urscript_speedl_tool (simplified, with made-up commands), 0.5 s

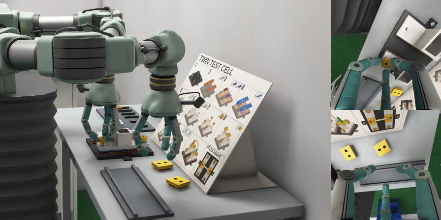R 5 435 1225, 0 100 1, -32 1 -95, 55, tips 0 -35 146, 31 17 147, -31 18 147. L -153 471 1439, 0 100 1, 19 -1 98, 27, tips 0 21 146, 19 -11 147, -19 -11 146. Base. Camera 535, 1 27 96, 100 -4 0

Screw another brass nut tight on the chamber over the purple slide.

right: speedl(in_tool([0.000, 0.000, 0.000, 0.00, 0.00, 0.00]), a=5)
right: rq_move(156)
right: set_thumb([0.000, 0.000, 0.000])
right: set_index([0.000, 0.000, 0.000])
right: set_middle([0.000, 0.000, 0.000])
left: speedl(in_tool([0.000, -0.001, -0.009, 0.00, 0.01, -0.56]), a=5)
left: rq_move(251)
left: set_thumb([0.000, -0.015, -0.006])
left: set_index([-0.017, 0.011, -0.009])
left: set_middle([0.016, 0.010, -0.008])
set_base([0.000, 0.000, 0.000])
